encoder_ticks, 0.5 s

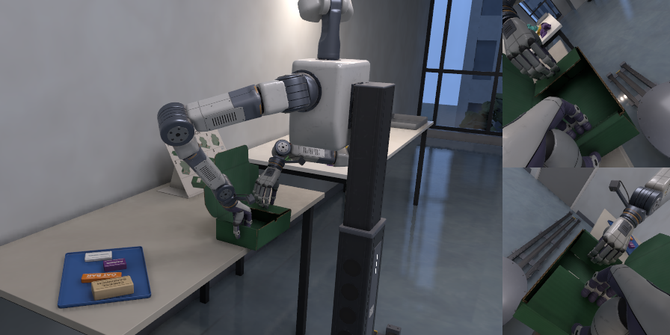R joints -10 29 -25 120 54 -74 -59, 290 -98 877, 2 3 -100, 0 100 3, 40, tips 14 19 124, 21 74 125, 4 74 125, -12 74 122, -27 77 109. L joints 74 39 -140 111 10 -9 39, 288 111 826, 0 -1 -100, 2 100 -1, 34, tips 16 -24 124, 20 -71 125, 4 -74 125, -13 -72 121, -28 -72 109. Torso joints 850. Base. Camera -541 1512 1509, 48 -84 -26, -86 -50 3
1932,2380,1766,3409,2659,1205,1375,40,14,19,124,21,74,125,4,74,125,-12,74,122,-27,77,109,2886,2493,453,3314,2163,1950,2491,34,16,-24,124,20,-71,125,4,-74,125,-13,-72,121,-28,-72,109,850,0,0,2048

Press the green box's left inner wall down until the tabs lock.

1927,2379,1770,3383,2679,1222,1348,44,15,15,125,21,74,125,4,75,125,-12,75,122,-28,76,109,2817,2537,508,3263,2122,2031,2468,23,16,-30,123,21,-65,125,4,-71,125,-13,-73,121,-28,-67,109,849,0,0,2048
